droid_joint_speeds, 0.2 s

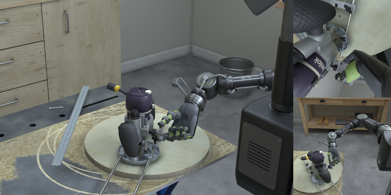R joints 89 62 81 107 148 56 -77, 421 22 935, -15 98 14, -8 13 -99, 20, tips 16 25 113, 19 73 113, 6 50 64, -12 47 57, -26 45 52. Torso joints 705. Camera -493 857 1612, 69 -59 -42, -64 -77 1

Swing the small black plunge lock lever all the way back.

[0.24, 0.41, 0.10, 0.37, -0.14, 0.35, -0.15, 0.73, 0.000, 0.000, 0.000, -0.005, 0.006, -0.001, 0.000, 0.003, 0.009, 0.000, -0.002, 0.017, 0.000, 0.004, 0.007, 0.000]
